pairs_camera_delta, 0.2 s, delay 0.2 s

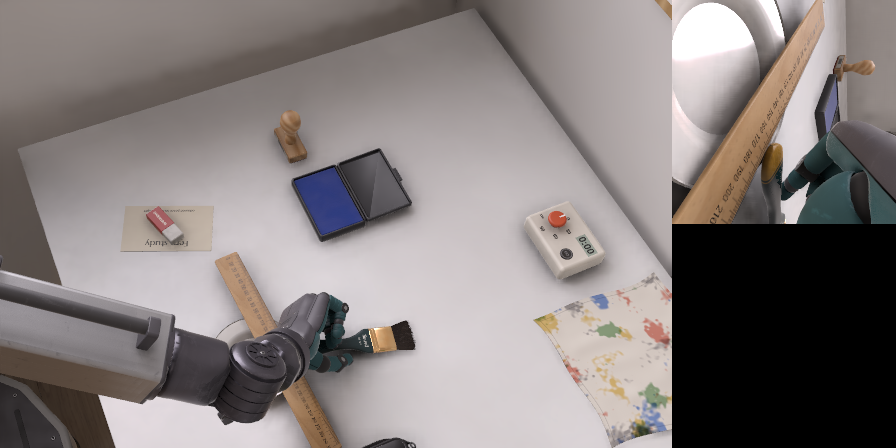R 6 157 1183, 67 33 67, -21 -78 59, 12, tips 15 26 122, 15 69 123, 7 36 87, -9 31 78, -18 32 70. Camera 1103, 4 -54 -84

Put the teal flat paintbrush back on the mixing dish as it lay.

position x=+0 y=+1 z=+3 rotation rx=-0.1 ry=+0.0 rz=+0.0 grip=-5 thumb thumb_x=+0 thumb_y=+4 thumb_z=+0 index index_x=+0 index_y=-7 index_z=-1 middle middle_x=+0 middle_y=+0 middle_z=+0 ring ring_x=-1 ring_y=+0 ring_z=+0 little little_x=+1 little_y=+0 little_z=+0
